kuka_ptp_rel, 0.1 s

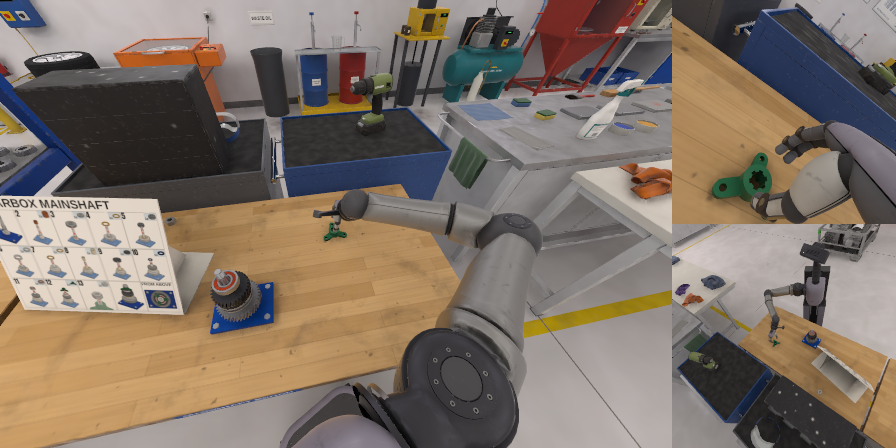R joints 84 81 86 112 -129 -59 83, 509 -321 59, 12 17 -98, 82 -58 0, 44, tips 13 13 105, 20 69 105, 5 70 105, -8 34 55. Torso joints 775. Base. Head -35 48. Camera 115 -48 586, 55 -38 -74, -58 -82 0

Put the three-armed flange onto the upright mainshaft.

PTP_REL {A1 -1.22, A2 -0.41, A3 0.11, A4 -0.48, A5 -0.96, A6 0.73, A7 0.71}
GRIP(31.4)
